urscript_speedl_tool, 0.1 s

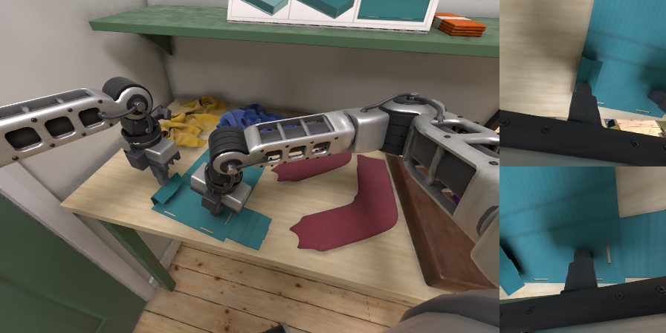R -81 415 276, -22 97 11, 88 25 -41, 0. L -209 374 335, 0 100 0, 91 0 -42, 0. Base. Head -19 45. Camera 430, 0 70 71, 100 0 0

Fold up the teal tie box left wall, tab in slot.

speedl(in_tool([0.000, 0.000, 0.000, 0.00, 0.00, 0.00]), a=5) # right
rq_move(255) # right
speedl(in_tool([-0.007, 0.001, 0.008, 0.00, 0.00, 0.00]), a=5) # left
rq_move(255) # left
set_base([0.000, 0.000, 0.00])
set_head([0.00, 0.00])
